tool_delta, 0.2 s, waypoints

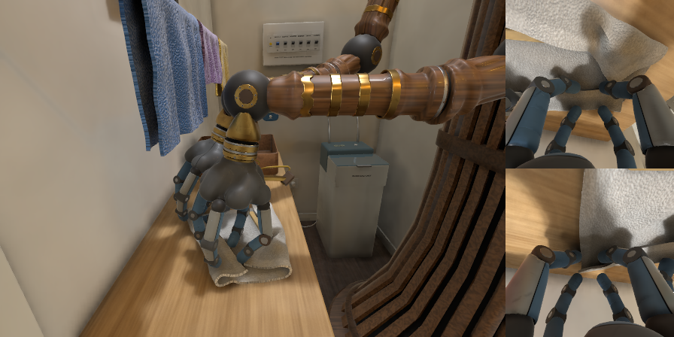R -152 312 531, -43 89 -16, -36 -33 -87, 46, tips 0 -32 179, 32 1 179, 0 33 179, -33 0 179. L -63 316 397, -20 98 -9, 92 15 -36, 51, tips 0 35 178, 35 0 178, 0 -36 179, -35 0 179. Base. Camera 1202, -1 36 93, 100 3 0

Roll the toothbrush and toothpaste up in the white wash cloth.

R500500500501501500482t500509496i488499494m500487494r513500494 L500500502500500500478t500490496i485500494m500516493r515500493 B500500500
